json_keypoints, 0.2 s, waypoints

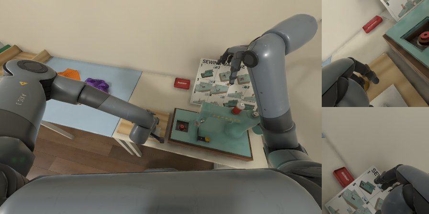R 506 -287 362, 4 -5 -100, 100 6 3, 96, tips 17 -13 122, 29 106 123, 6 107 125, -18 107 121. L 383 31 53, 0 -1 -100, -97 26 0, 44, tips 17 -5 124, 27 -88 125, 6 -44 74, -13 -40 66. Base. Camera 120 -2 696, 54 -1 -84, -3 -100 0
{"right": {"points": [502.0, -281.3, 481.9, 448.3, -290.7, 360.2, 564.1, -284.1, 364.0], "thumb": [17.0, -12.7, 121.9], "index": [29.1, 106.0, 123.5], "middle": [5.6, 107.0, 124.6], "ring": [-18.0, 106.8, 121.1]}, "left": {"points": [383.4, 31.6, 173.4, 352.2, 39.1, 53.5, 413.6, 22.7, 53.3], "thumb": [17.2, -5.4, 123.8], "index": [27.3, -87.5, 125.3], "middle": [5.6, -43.6, 74.3], "ring": [-13.1, -40.1, 66.3]}, "base": [0.0, 0.0, 0.000]}

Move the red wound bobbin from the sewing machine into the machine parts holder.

{"right": {"thumb": [16.8, -12.7, 121.9], "index": [29.1, 105.9, 123.5]}, "left": {"points": [384.2, 19.5, 187.3, 361.0, 26.2, 67.3, 406.4, 11.5, 67.2], "thumb": [17.2, -18.4, 123.8], "index": [26.3, -76.5, 125.3], "middle": [5.6, -43.6, 74.5], "ring": [-13.1, -40.1, 66.4]}, "base": [-0.1, 0.0, 0.000]}
